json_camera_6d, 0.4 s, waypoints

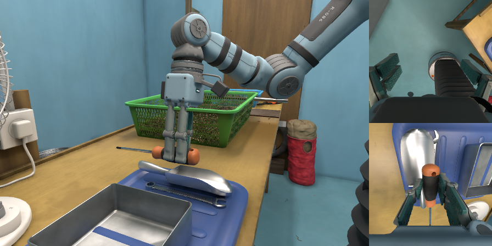R -8 55 461, -8 99 7, -42 3 -91, 33. L 63 94 -93, 1 97 24, -35 -22 91, 120. Camera 269, -1 -97 -24
{"right": {"position": [-0.008, 0.055, 0.461], "rotation": [0.904, 0.106, -0.414, -0.420, 0.031, -0.907], "gripper": 0.033}, "left": {"position": [0.063, 0.094, -0.093], "rotation": [-0.935, 0.092, -0.343, -0.355, -0.222, 0.908], "gripper": 0.120}}

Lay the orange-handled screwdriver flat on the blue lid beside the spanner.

{"right": {"position": [0.019, 0.089, 0.398], "rotation": [0.910, 0.082, -0.407, -0.410, 0.016, -0.912], "gripper": 0.000}, "left": {"position": [0.063, 0.094, -0.093], "rotation": [-0.935, 0.091, -0.343, -0.355, -0.223, 0.908], "gripper": 0.120}}
